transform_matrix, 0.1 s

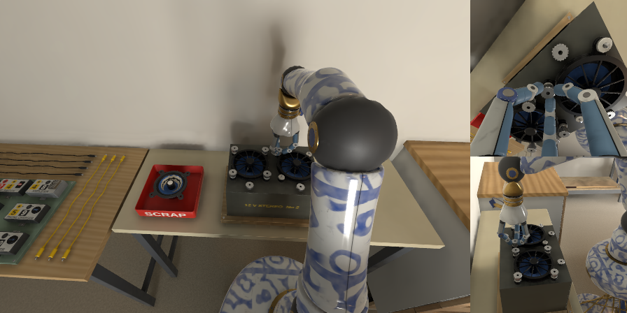R 536 25 212, 0 0 -100, -95 -32 0, 19, tips 0 -18 147, 12 11 146, -14 11 146. Base. Camera 20 155 711, 69 4 -73, 5 -100 0
matrix: 0.317 -0.948 0.004 0.536 -0.948 -0.317 0.002 0.025 0.000 -0.004 -1.000 0.212; gripper: 0.019; thumb: 0.000 -0.018 0.147; index: 0.012 0.011 0.146; middle: -0.014 0.011 0.146
base: 0.000 0.000 0.000

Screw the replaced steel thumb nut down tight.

matrix: 0.315 -0.949 0.005 0.537 -0.949 -0.315 0.002 0.026 0.000 -0.005 -1.000 0.212; gripper: 0.004; thumb: 0.000 -0.014 0.145; index: 0.009 0.009 0.144; middle: -0.010 0.005 0.143
base: 0.000 0.000 0.001
